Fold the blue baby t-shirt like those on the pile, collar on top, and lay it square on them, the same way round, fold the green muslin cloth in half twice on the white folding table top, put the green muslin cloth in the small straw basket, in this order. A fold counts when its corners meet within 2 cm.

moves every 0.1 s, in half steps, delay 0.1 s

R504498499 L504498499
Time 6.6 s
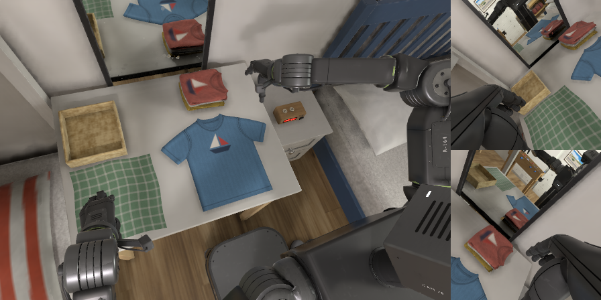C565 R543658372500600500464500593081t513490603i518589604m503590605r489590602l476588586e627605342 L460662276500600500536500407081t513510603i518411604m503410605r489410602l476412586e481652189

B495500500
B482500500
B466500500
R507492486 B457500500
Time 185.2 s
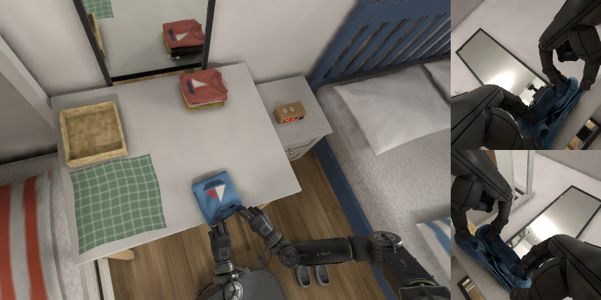C565 R547732295445553565454416530022t512522605i520556605m505557605r492534555l482533550e653703263 L526732284475553581501584445022t513478604i520444606m505443605r492466553l482467549e478698198

hold
Lr500500502
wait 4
R502498498 L501500496
R505498493 L502500491e502506489
R509498486 L505498485e504508481
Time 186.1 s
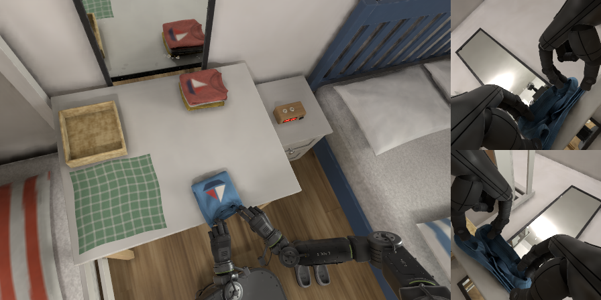C565 R547732295445553565454416530023t512521605i520556605m505557605r492534556l482533550e653703263 L526732284475553581501584445022t513478604i520444605m506443605r492466555l482467550e478698198

R514498480 L507498478e506510474
R519498475 L512496471e507512468
R522496470 L512496464e509514459
R526492470498500498500 L512492460498500498500e507512451
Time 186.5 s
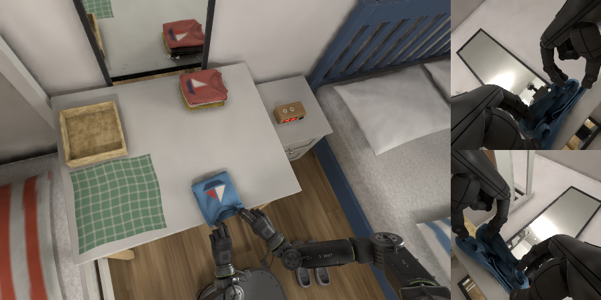C565 R549732292445553565454416530023t512521605i520556605m505557605r492534556l482533550e654703262 L527732281475553581501584445022t513478604i520444605m506443605r492466555l482467550e479700194

R530486471495500497500 L509486457496500499500e505506448
R531482474493500497500 L503482460493500497500e499502451
R528482479493500495500 L500480465493500497500e497498458
R522482487493500497500 L498482474493500495500e496498466
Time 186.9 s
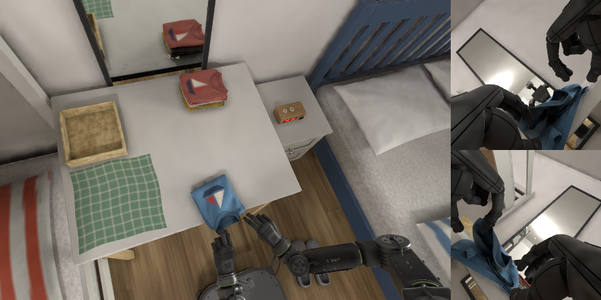C565 R553730287446555563453418532023t512521605i520556605m505557605r492534556l482533550e659701261 L529730274475556579502582443022t513478604i520444605m506443605r492466555l482467550e480701186

R517486492495500497500 L498484480e498498472
R511490493 L499490488e501498479
R507494496
L499498496500500500500
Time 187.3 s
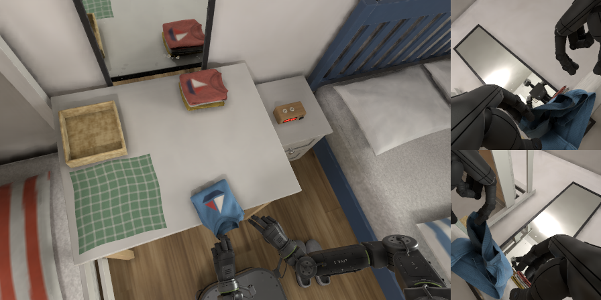C565 R556728286447558562452420535023t512521605i520556605m505557605r492534556l482533550e663699261 L529728270477559578503580440022t513478604i520444605m506443605r492466555l482467550e479701180

hold
hold
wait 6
R504494499496496501500
R507490503492494500500
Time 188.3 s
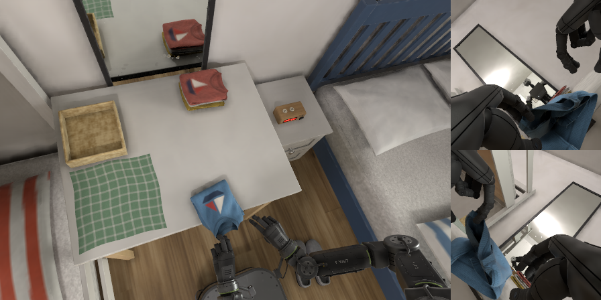C565 R557728286447558562452420535023t512521605i520556605m505557605r492534556l482533550e663699260 L529728270477559577503580440022t513478604i520444605m506443605r492466555l482467550e479700180

R512482508486490501500
R513478511482486500500
R516472517477480499500
R517468521475476497500
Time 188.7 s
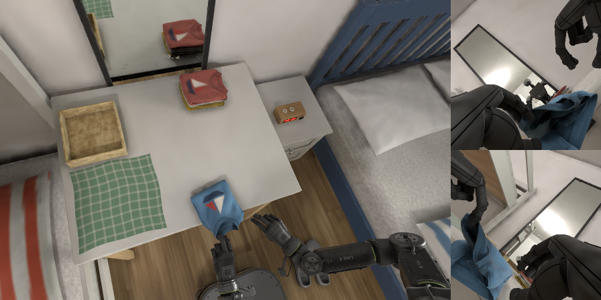C565 R558726286445561556450421537022t512521605i520556605m505557605r492534556l482533550e667695262 L529728270477559577503580440022t513478604i520444605m506443605r492466555l482467550e479700180

R515466523475472497500
R512466524475470497500
R506470525479466497500 L502498498
R500472527481464496500
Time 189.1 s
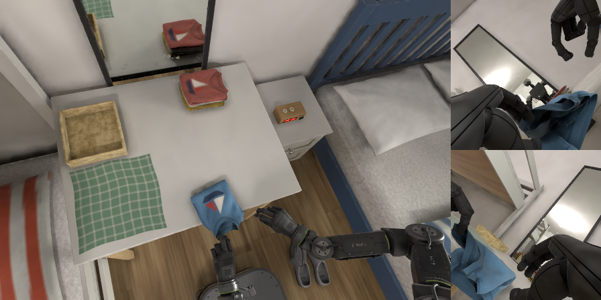C565 R560721289439569539444428540022t512521605i520556605m505557605r492534556l482533550e673685267 L529728270477559577503580440022t513478604i520444605m506443605r492466555l482467550e479700180

R494480528487462495500
R488486529492462494500
R482492531496462493500
R476494532500462490500
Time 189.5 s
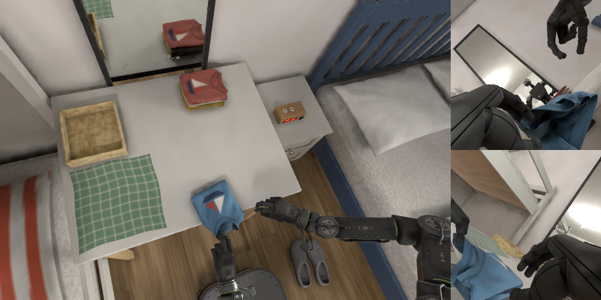C565 R560718293435574518434433535022t512521605i520556605m505557605r492534556l482533550e674678272 L529728270477559577503580440022t513478604i520444605m506443605r492466555l482467550e479700180

R468494532501462487500
R462492533505462485500
R458494532506464482500
R454494533508464480500
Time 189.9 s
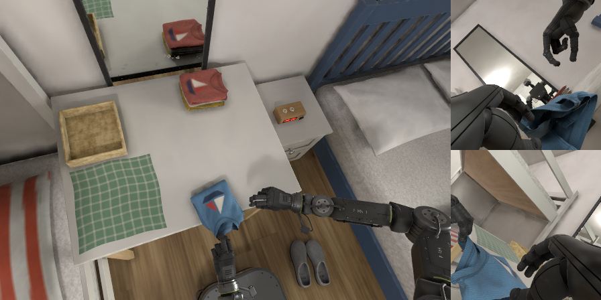C565 R555717299438578502423438517022t512521605i520556605m505557605r492534556l482533550e668676278 L529728270476559577503580440022t513478604i520444605m506443605r492466555l482467550e480700180

R452494531508466480500e428476553
R449494530508468480500
R453496527508472482500
R458496522509476484500
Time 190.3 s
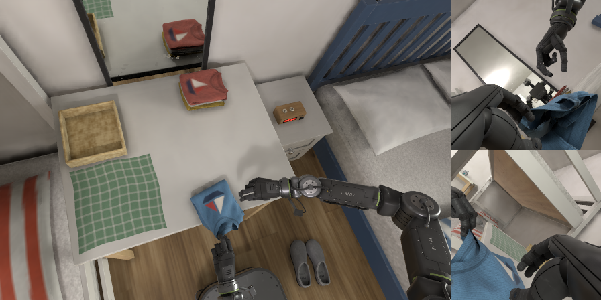C565 R547716304447585494415447498022t512522605i520556605m505557605r492534556l482533550e657672287 L529728270476559577503580440022t513478604i520444605m506443605r492466555l482467550e480700180

R467496516507480486500
R474496512506486488500
hold
hold
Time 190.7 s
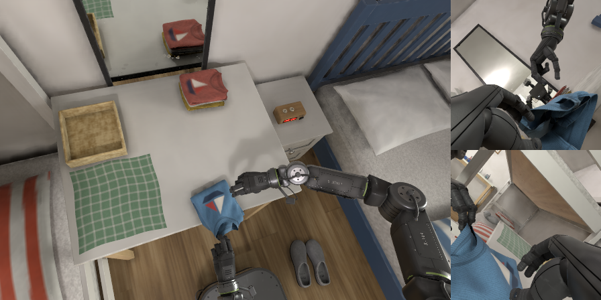C565 R541716308456589491412455484022t512522605i520556605m505557605r492534556l482533550e647669292 L529728270477559577503580440022t513478604i520444605m506443605r492466555l482467550e480700180

hold
hold
Rt504502500i500504500
Rt524513497i501516501m500511503r500499504l500500501
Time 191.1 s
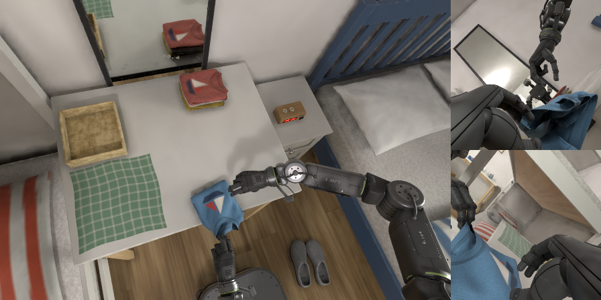C565 R540716308457590491412456483022t512522605i520556605m505557605r492534556l482533550e645669293 L529728270477559577503580440022t513478604i520444605m506443605r492466555l482467550e479700180

Rt540529487i502540494m500535502r498508529l499500513
Rt539543473i502555479m499559489r495543545l493518534
Rt518550464i501545478m499556480r493580526l485555530
Rt496542467i500523485m499535482r494580498l484568509
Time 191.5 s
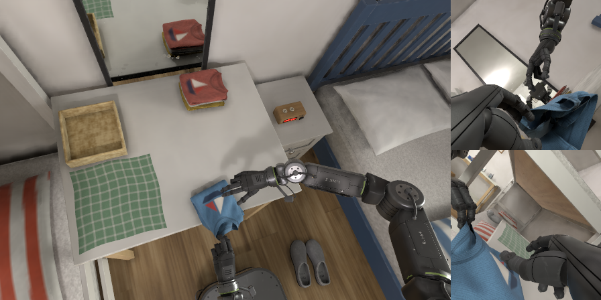C565 R540716308457590491412456483036t556554588i522603596m505602604r488553596l481539575e645669293 L529728270477559577503580440022t513478604i520444605m506443605r492466555l482467550e479700180

Rt488525481i500508493m499514490r498550481l489552489
Rt493508494i500503496m499506494r501514490l498519489
Rt495502500i500503496m500504496r501505496l501504496
R498500498500498500500t497501500r500503498l500503497
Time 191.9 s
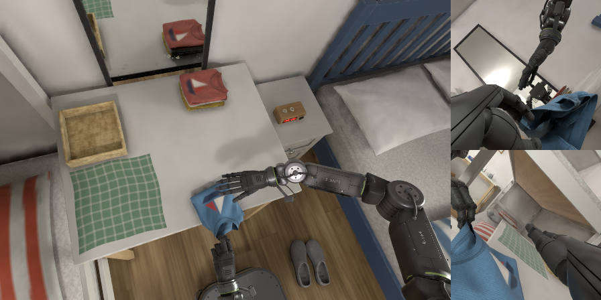C565 R540716308457590491412456483024t549586563i522619584m504627588r485619585l467599577e646669293 L529728270477559577503580440022t513478604i520444605m506443605r492466555l482467550e479700180

R491502498500494500500
R484506500502488500500i500501499r500501499
R475510499502484500500m500500499r500501498l500502498
R466514504502480498500l500502498
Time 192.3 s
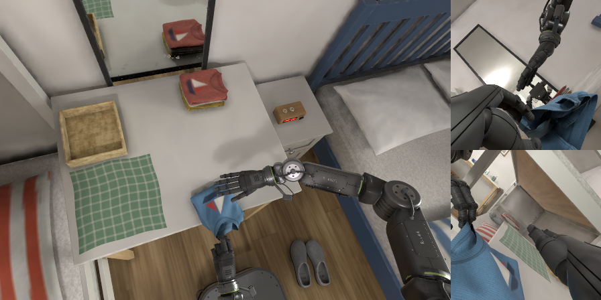C565 R538717308458590490412457479025t547587563i522620581m504629586r485622582l466602573e644670293 L529728270477559577503580440022t513478604i520444605m506443605r492466555l482467550e479700180

R458520503502476498500m500500499l500502498
R456526504502474498500r500501499l500502498
R455530502502474498500r500502498
R459534501502476498500r500501498
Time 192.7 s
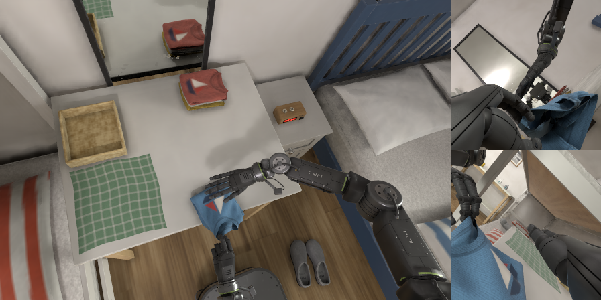C565 R531721309461591484416458467025t547587563i522621581m504629585r485621583l467604571e633673293 L529728270477559577503580440022t513478604i520444605m506443605r492466555l482467550e480700180

R463538500503478497500r500502498
R471542500502484498500r500501499
R479548499502490500500r500499500
R487552499502494500500r500499501
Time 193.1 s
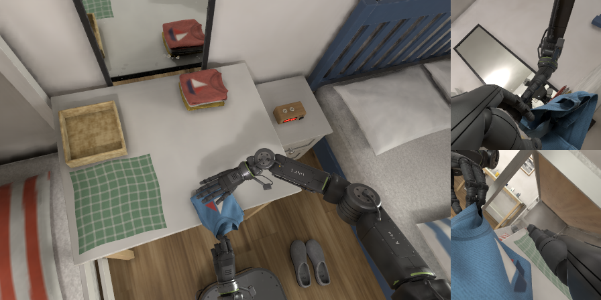C565 R525728309464591480420459457025t547587563i522621581m504629585r485623580l467604571e619676291 L529728270477559577503580440022t513478604i520444605m506443605r492466555l482467550e480700180

R493554497r500499501
R498550498
R500544498
R502536498
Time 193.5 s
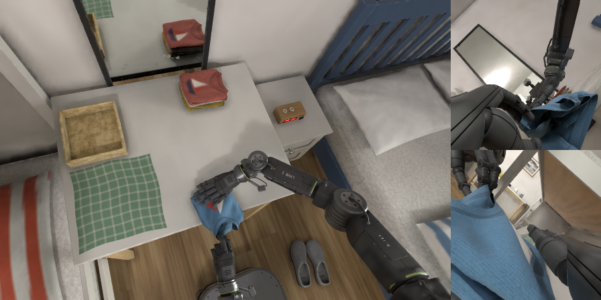C565 R524737309464591480421459455025t547587563i522621581m504629585r485622582l467604571e611679288 L529728270477559577503580440022t513478604i520444605m506443605r492466555l482467550e480700180

R502528498
R502518498
hold
hold
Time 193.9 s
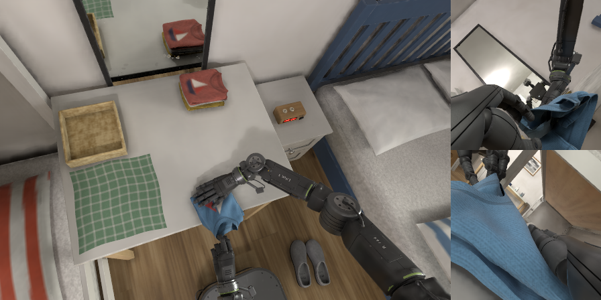C565 R524741309464591480421459455025t547587563i522621581m504629585r485622582l467604571e607681286 L529728270477559577503580440022t513478604i520444605m506443605r492466555l482467550e479700180

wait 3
R502500500
hold
R502502498
R503504497
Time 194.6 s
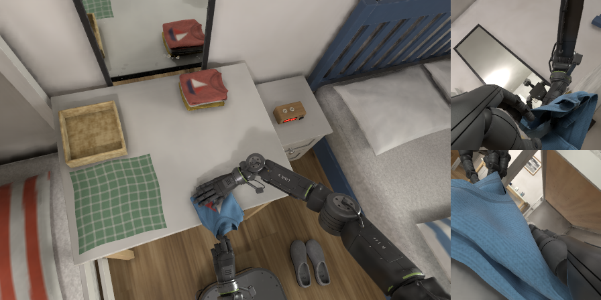C565 R524742309465591480421459455025t547587563i522621581m504629585r485622582l467604571e606682285 L529728270477559577503580440022t513478604i520444605m506443605r492466555l482467550e479700180

R503504497
R504504499
R502504498
R502504498
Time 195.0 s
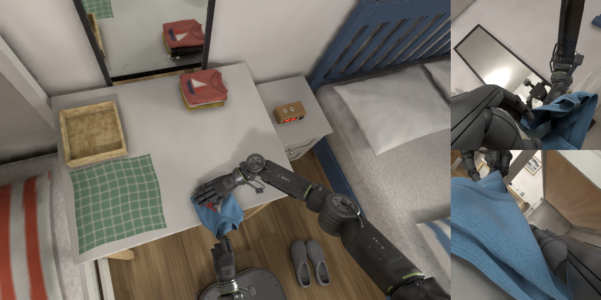C565 R524743309465591480420459455025t547587563i522621581m504629585r485622582l467604571e606682285 L529728270477559577503580440022t513478604i520444605m506443605r492466555l482467550e479700180

R502504498
R502504500
R504504499
R503504497
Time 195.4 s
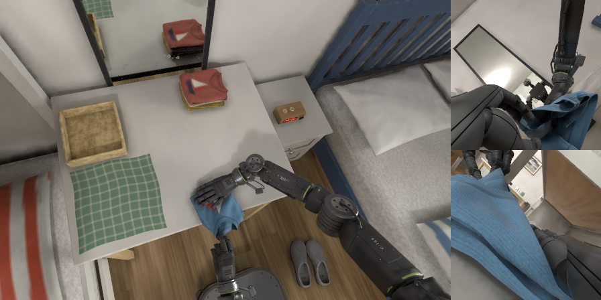C565 R524744309464591480421459455025t547587563i522621581m504629585r485622582l467604571e605682284 L529728270477559577503580440022t513478604i520444605m506443605r492466555l482467550e479700180

Rm500500501
hold
R502500500
Rt500501499
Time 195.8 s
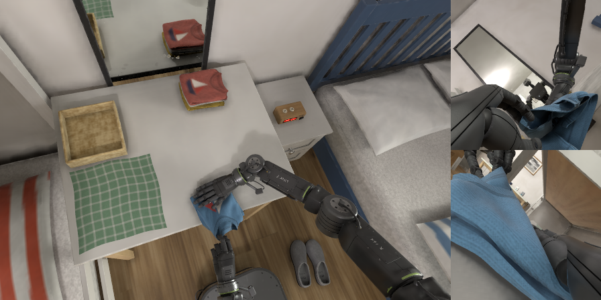C565 R524744309464591480421459455025t547587563i522621581m504629585r485622582l467604571e604682284 L529728270477559577503580440022t513478604i520444605m506443605r492466555l482467550e479700180

hold
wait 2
Rt500500501
hold
Rt501499501
